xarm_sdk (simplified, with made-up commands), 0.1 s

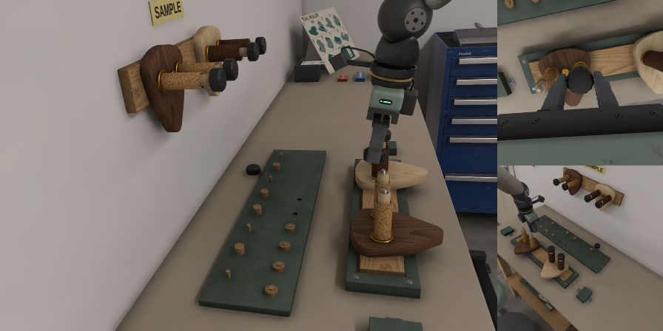R 415 68 180, 15 -1 -99, -9 -100 0, 37. Base. Camera 430 763 482, 27 -87 -42, -96 -26 -9
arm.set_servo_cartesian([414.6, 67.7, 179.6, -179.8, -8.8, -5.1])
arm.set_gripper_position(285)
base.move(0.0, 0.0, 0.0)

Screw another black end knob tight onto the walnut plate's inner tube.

arm.set_servo_cartesian([413.2, 71.3, 179.3, -180.1, -8.6, -1.9])
arm.set_gripper_position(208)
base.move(0.0, -0.2, 0.0)
